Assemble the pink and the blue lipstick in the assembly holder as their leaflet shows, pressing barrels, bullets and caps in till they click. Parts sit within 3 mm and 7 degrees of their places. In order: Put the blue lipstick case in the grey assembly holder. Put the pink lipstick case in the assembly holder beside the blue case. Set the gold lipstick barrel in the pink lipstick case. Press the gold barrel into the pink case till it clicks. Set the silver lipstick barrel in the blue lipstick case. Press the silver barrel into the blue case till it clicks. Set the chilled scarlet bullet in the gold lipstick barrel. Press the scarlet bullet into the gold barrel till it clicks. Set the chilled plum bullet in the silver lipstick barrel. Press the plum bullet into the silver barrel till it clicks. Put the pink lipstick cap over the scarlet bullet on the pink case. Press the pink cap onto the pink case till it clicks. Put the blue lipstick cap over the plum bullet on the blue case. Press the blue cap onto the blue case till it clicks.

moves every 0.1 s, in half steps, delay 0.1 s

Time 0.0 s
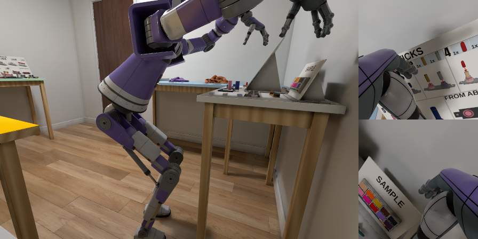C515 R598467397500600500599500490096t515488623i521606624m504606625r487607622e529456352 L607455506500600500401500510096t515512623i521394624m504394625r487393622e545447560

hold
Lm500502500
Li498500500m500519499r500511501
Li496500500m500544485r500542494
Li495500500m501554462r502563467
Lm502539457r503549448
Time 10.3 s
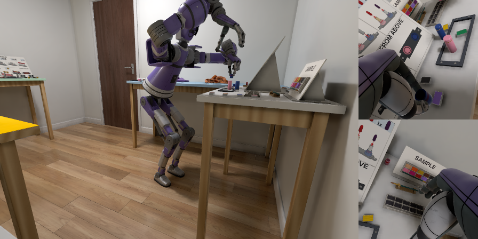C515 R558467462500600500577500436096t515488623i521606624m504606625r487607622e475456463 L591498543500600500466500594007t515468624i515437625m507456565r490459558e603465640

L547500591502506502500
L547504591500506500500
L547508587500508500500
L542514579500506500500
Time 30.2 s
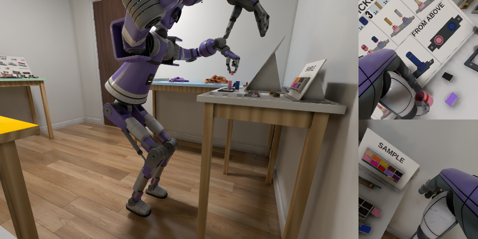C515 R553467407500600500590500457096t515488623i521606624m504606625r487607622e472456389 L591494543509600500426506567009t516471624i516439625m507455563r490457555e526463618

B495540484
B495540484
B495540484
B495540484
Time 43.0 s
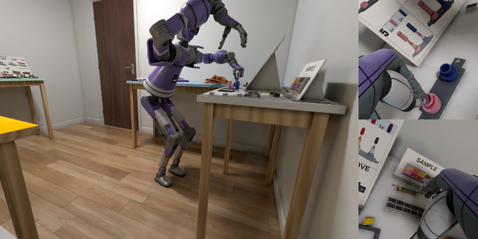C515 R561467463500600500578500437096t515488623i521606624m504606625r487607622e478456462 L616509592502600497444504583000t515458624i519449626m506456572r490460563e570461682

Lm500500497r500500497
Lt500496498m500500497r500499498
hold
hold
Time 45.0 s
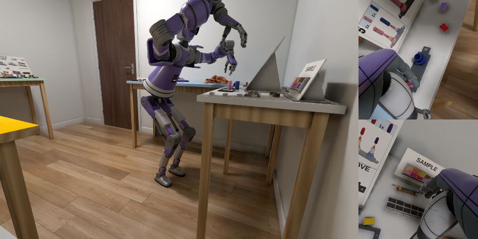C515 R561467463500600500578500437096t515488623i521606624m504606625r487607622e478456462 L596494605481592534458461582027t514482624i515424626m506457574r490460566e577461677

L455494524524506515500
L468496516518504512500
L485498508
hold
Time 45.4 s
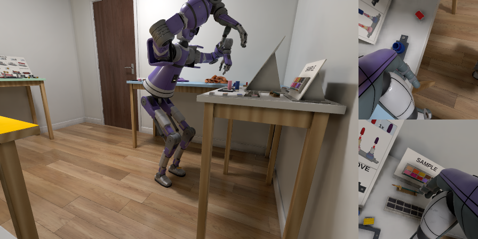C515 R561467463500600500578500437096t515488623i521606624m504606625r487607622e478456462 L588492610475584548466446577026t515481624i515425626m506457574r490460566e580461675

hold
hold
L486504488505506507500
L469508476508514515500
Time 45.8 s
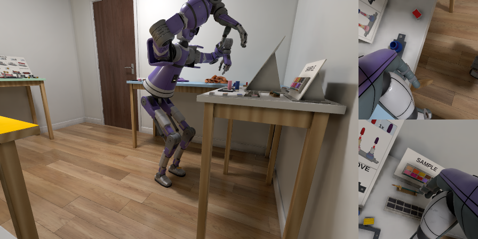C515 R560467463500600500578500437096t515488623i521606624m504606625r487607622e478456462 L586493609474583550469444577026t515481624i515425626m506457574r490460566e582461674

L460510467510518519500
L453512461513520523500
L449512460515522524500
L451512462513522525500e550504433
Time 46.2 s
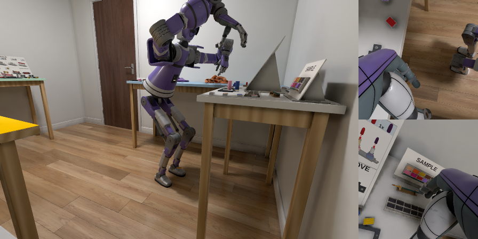C515 R560467463500600500578500437096t515488623i521606624m504606625r487607622e478456462 L578494603470574560487435575026t515481624i515425626m506457574r490460566e590463665

L449512462513522525500e546506430
L449512462513520523500e543514424
L449512460513520525500
L451512462513520525500
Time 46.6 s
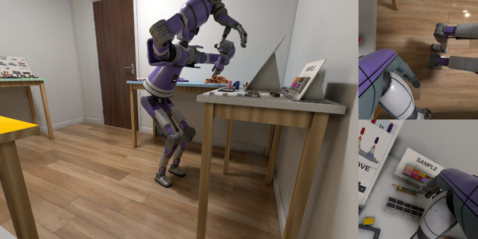C515 R561467463500600500578500437096t515488623i521606624m504606625r487607622e478456462 L565497594469560574515426566026t515481624i515425626m506457574r490460566e603467644

L455510465511518521500
L464508472508514517500
L480506484505508509500
L494502497
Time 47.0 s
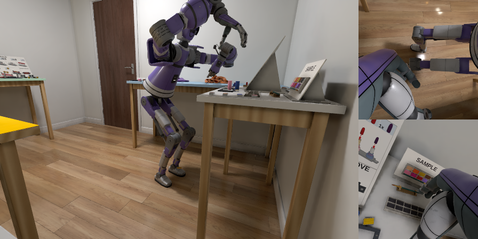C515 R560467462500600500578500437096t515488623i521606624m504606625r487607622e478456462 L557498588471551581531425558026t515481624i515425626m506457574r490460566e607471631

hold
hold
L494508483497500494500
L489516461496502484500
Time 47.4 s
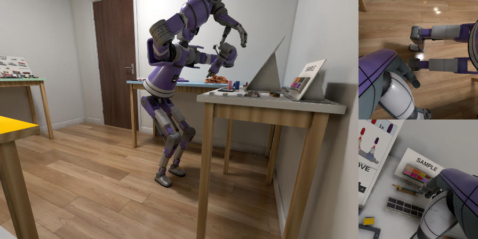C515 R561467463500600500578500437096t515488623i521606624m504606625r487607622e478456462 L557499587472552581530425559026t515481624i515425626m506457574r490460566e607471629

L483522446497502476500
L478526434497502472500e509488408
L475530427494502468500e501468395
L474532423494502466500e492466388
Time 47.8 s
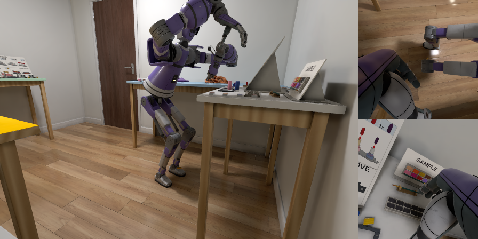C515 R561467463500600500578500437096t515488623i521606624m504606625r487607622e478456462 L553505573485558580515422560026t515481624i515425626m506457574r490460566e608468609

L474534419492504465500e482462383
L474534421492504465500e472460387
L474536421494502465500e462466388
L474536421494502465500e453466393
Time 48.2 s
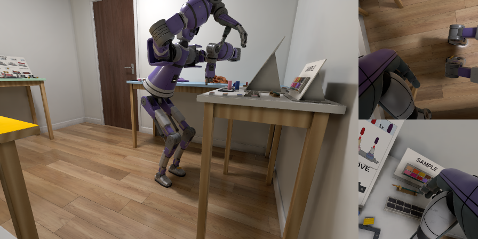C515 R561467463500600500578500437096t515488623i521606624m504606625r487607622e478456462 L548512558501563577498423563026t515481624i515425626m506457574r490460566e605462590

L472534419492504465500e438460393
L472534421492504467500e432472402
L477534426494502468500
L479532430494502468500e432512424
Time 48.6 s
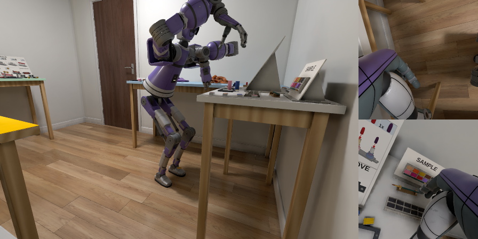C515 R560467463500600500578500437096t515488623i521606624m504606625r487607622e478456462 L543519540519564574480428567026t515481624i515425626m506457574r490460566e591455566

L481526444495504474500e445534442
L485518460496504482500e461536462
L491510479497502490500e482526482
Le495512495
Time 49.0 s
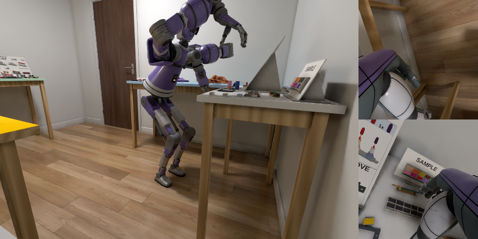C515 R560467463500600500578500437096t515488623i521606624m504606625r487607622e478456462 L540524529532562572469435570026t515481624i515425626m506457574r490460566e578462552

L502500500
hold
L500498500499498504500
L500480500500496514500
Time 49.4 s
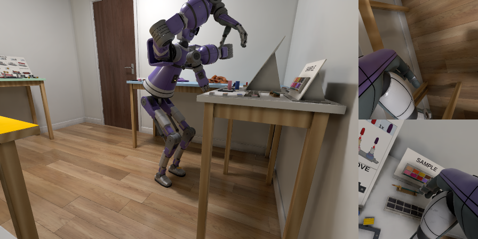C515 R560467463500600500578500437096t515488623i521606624m504606625r487607622e478456462 L540524529532562572469435570026t515481624i515425626m506457574r490460566e578462553

L504462500499494526500
L506452499498494532500e539480538
L508452497500492536500e537468540
L509450495500492536500e537478542
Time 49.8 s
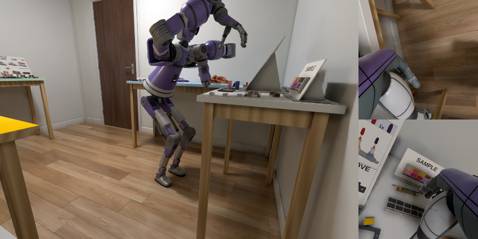C515 R561467463500600500578500437096t515488623i521606624m504606625r487607622e478456462 L540515529513568572482430569026t515481624i515425626m506457574r490460566e586458560

L511450493498492536500e535496540
L515452492498492536500
L517454490500492536500
L519456488500492534500
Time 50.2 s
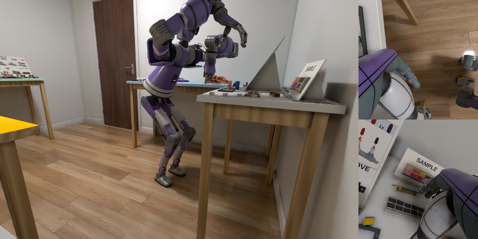C515 R561467463500600500578500437096t515488623i521606624m504606625r487607622e478456462 L542504527489569572497428569026t515481624i515425626m506457574r490460566e593458568

L518456486500492536500
L520458485498492536500
L524460483498492536500
L526462483500492534500
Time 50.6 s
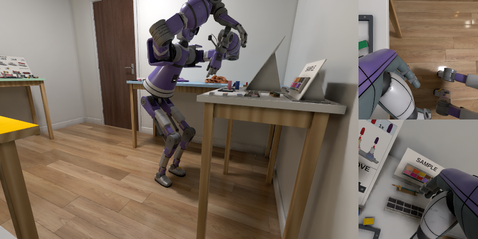C515 R561467463500600500578500437096t515488623i521606624m504606625r487607622e478456462 L545496524470564570511429570026t515481624i515425626m506457574r490460566e596461572

L528464480500492536500
L528468480498492534500
L524472481500494530500
L515484488500496518500
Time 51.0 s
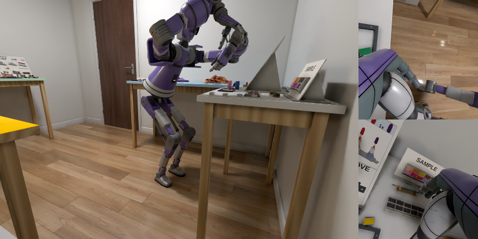C515 R561467463500600500578500437096t515488623i521606624m504606625r487607622e478456462 L551487519448552567527435571026t515481624i515425626m506457574r490460566e597466574

hold
hold
hold
hold
B494500502
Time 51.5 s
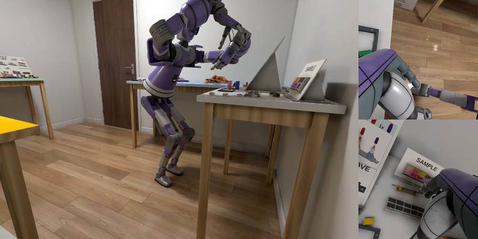C515 R561467463500600500578500437096t515488623i521606624m504606625r487607622e478456462 L551486518446551567528436571026t515481624i515425626m506457574r490460566e597466574

B484500507
B473500512
L495496505 B463500516
B454499519
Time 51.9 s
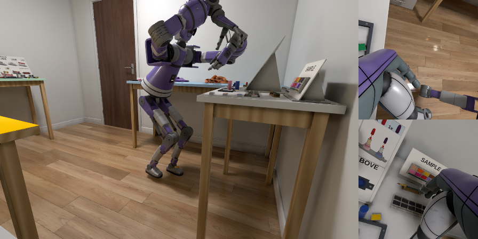C515 R558467470500600500579500439096t515488623i521606624m504606625r487607622e475456466 L547487525445551566526436572026t515481624i515425626m506457574r490460566e593466580

B446499522
B439499525
B436498527
B434498528
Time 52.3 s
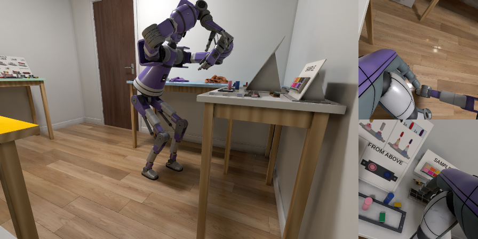C515 R544467493500600500584500446096t515488623i521606624m504606625r487607622e462456484 L529486548439551561520436574026t515481624i515425626m506457574r490460566e569466608

B435498527
B438499526
B441499525
B447499523
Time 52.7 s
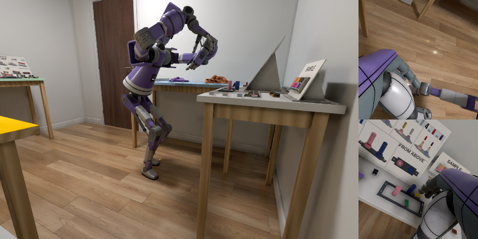C515 R531467513500600500588500452096t515488623i521606624m504606625r487607622e452456496 L512486566435551556514436575026t515481624i515425626m506457574r490460566e551466626

B454499520
B462499516
B473499511
B483500507
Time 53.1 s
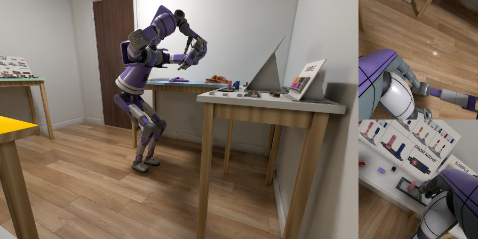C515 R520467527500600500590500457096t515488623i521606624m504606625r487607622e441456507 L498486579432551553510436576026t515481624i515425626m506457574r490460566e532466643

hold
hold
hold
hold
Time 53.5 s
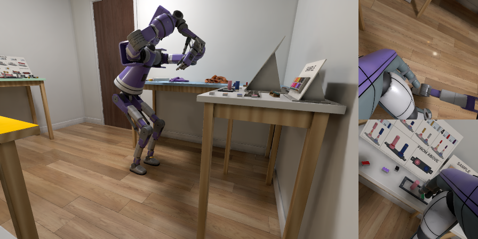C515 R519467529500600500591500458096t515488623i521606624m504606625r487607622e439456509 L497486581432551552510436576026t515481624i515425626m506457574r490460566e528466646

hold
hold
hold
hold
B500498500
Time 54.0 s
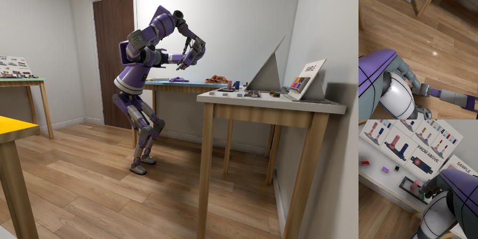C515 R519467529500600500591500458096t515488623i521606624m504606625r487607622e439456509 L497486581432551552510436576026t515481624i515425626m506457574r490460566e528466646

B498494500
B496488500
B494482500
B492477500
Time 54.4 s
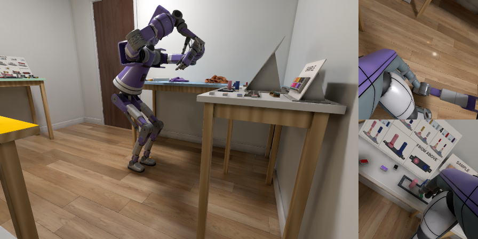C515 R516467526500600500591500458096t515488623i521606624m504606625r487607622e435456505 L494486577432551552510436576026t515481624i515425626m506457574r490460566e525466642

B490473500
B489469500
B489467500
B488465499
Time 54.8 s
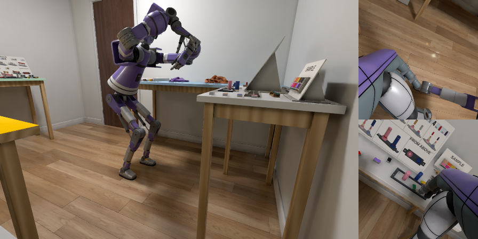C515 R507467517500600500591500458096t515488623i521606624m504606625r487607622e428456498 L485486569432551552510436576026t515481624i515425626m506457574r490460566e518466635

B488465499
B488466500
B489468500
B490470500
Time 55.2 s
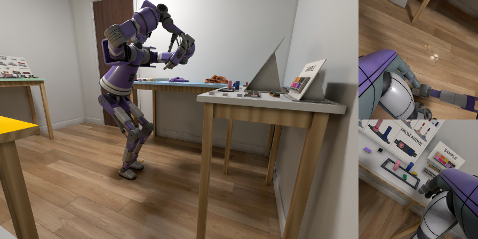C515 R496467505500600500590500457096t515488623i521606624m504606625r487607622e417456486 L473486557432551552510436576026t515481624i515425626m506457574r490460566e506466623

B491473500
B492477500
B494483500
B496489500
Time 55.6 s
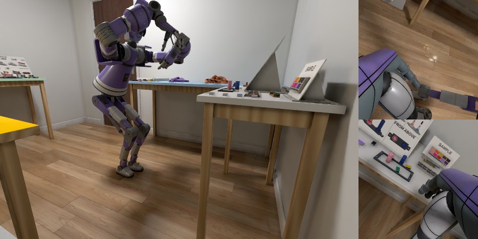C515 R487467496500600500590500457096t515488623i521606624m504606625r487607622e407456476 L465486547432551552510435576026t515481624i515425626m506457574r490460566e496466613

hold
hold
hold
hold
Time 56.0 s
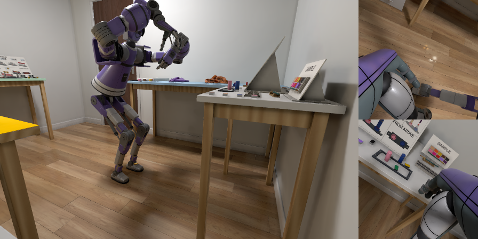C515 R487467495500600500591500457096t515488623i521606624m504606625r487607622e406456475 L464486547432551552510436576026t515481624i515425626m506457574r490460566e495466612

hold
hold
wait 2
R500504500 L500502500
R500510500e502512500 L500510500e500522496
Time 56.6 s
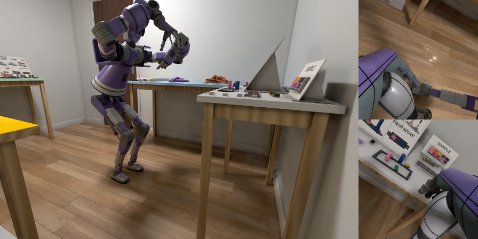C515 R486467495500600500590500457096t515488623i521606624m504606625r487607622e406456475 L464486547432551552510436576026t515481624i515425626m506457574r490460566e495466612

R500520500e506524499 L500520500e501540494
R502528500e506532499 L500526500e501548492
R502532500e506536497 L500532500e501550494
R500538500e503540496 L500540500e503554494
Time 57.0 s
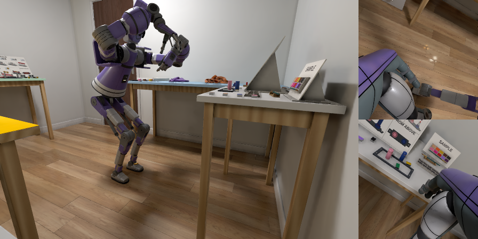C515 R487472495500600500590500457096t515488623i521606624m504606625r487607622e407462475 L464491547432551552510436576026t515481624i515425626m506457574r490460566e496476611

R500550500500500502500e503548496 L500550500e503564494
R502548498e505546495 L502546500500500502500e503558496
R502540500e503542496 L502538500e505548495
R500540500e505544495 L500540500e505552495
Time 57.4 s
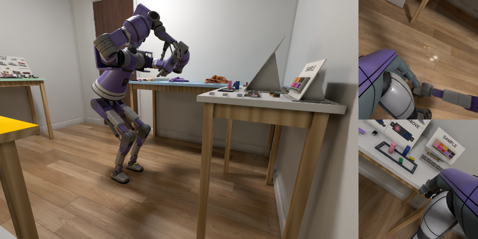C515 R487481495499600500590501457096t515488623i521606624m504606625r487607622e407470474 L464500547432551552510436576026t515481624i515425626m506457574r490460566e496486610

R500538500e505542495 L500538500e505550493
R500536500e505540495 L500534500e505546495
R500538500e505542495 L500538500e507548495
R500538500e507542495 L500538498e507548495
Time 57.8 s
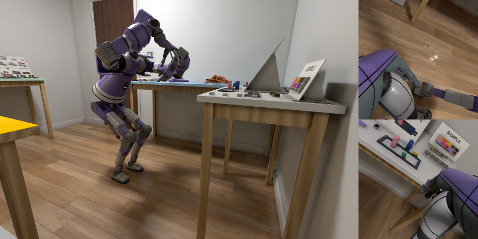C515 R487491495499600500590501457096t515488623i521606624m504606625r487607622e409482472 L464510547432551552510436576026t515481624i515425626m506457574r490460566e498500609

R500540500e507544495 L500540498e507550495
R500538500e507542495 L500540500e507550495
R502538500e507542495 L500540500e509550495
R502542500e509546495 L500540500e509552495
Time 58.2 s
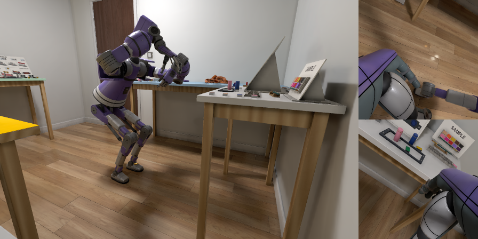C515 R487498495499600500590501457096t515488623i521606624m504606625r487607622e410489471 L464518547432551552510436576026t515481624i515425626m506457574r490460566e499508608

R500542500e509548493 L500540500e509554495
R500538500e509546495 L500540500e509552493
R500538500e509544495 L500538500e509550493
R500538500e509544495 L502536500e509548495
